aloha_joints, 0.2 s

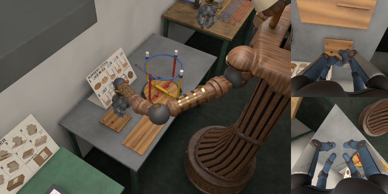R joints 83 88 -84 119 91 -96 -52, 539 -473 389, 0 0 -100, 4 100 0, 40, tips 0 -30 179, 30 0 179, 0 30 179, -30 0 179. L joints 63 82 -107 89 82 -73 -11, 682 461 152, -1 -1 -100, -78 63 0, 32, tips 0 6 179, -16 -12 154, 0 -45 179, -9 27 173. Torso joints 383. Base. Camera -38 1306 1579, 35 -55 -75, -84 -54 1
[1.096, 1.428, -1.871, 1.552, 1.437, -1.274, -0.187, 0.16, 0.000, 0.006, 0.179, -0.016, -0.012, 0.154, 0.000, -0.045, 0.179, -0.009, 0.027, 0.173, 1.444, 1.534, -1.467, 2.072, 1.584, -1.678, -0.908, 0.20, 0.000, -0.030, 0.179, 0.030, 0.000, 0.179, 0.000, 0.030, 0.179, -0.030, 0.000, 0.179, 0.383, 0.000, 0.000, 0.000]

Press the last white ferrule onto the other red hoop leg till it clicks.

[1.091, 1.399, -1.897, 1.478, 1.423, -1.235, -0.243, 0.16, 0.000, 0.007, 0.179, -0.026, 0.000, 0.142, 0.000, -0.045, 0.179, 0.005, 0.013, 0.166, 1.444, 1.533, -1.468, 2.071, 1.583, -1.678, -0.909, 0.21, 0.000, -0.030, 0.179, 0.030, 0.000, 0.179, 0.000, 0.030, 0.179, -0.030, 0.000, 0.179, 0.383, 0.000, 0.000, 0.000]
